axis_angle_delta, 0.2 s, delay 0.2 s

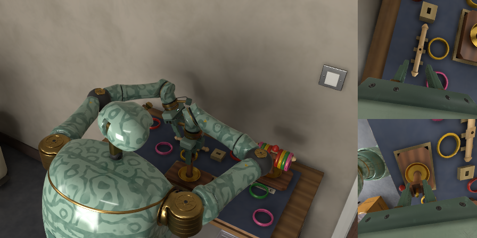R 457 -64 981, -1 1 -100, 100 0 -1, 27. L 642 80 929, 2 -42 -91, -100 -2 -1, 44. Base. Camera -607 -587 2085, 70 38 -61, 50 -86 3

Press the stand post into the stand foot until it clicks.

right position: -0.1 0.0 0.0; gripper: 4.8
left position: 0.0 0.0 0.0; rotation: -0.13 0.22 0.97 0.1
base: 0.0 0.0 0.0
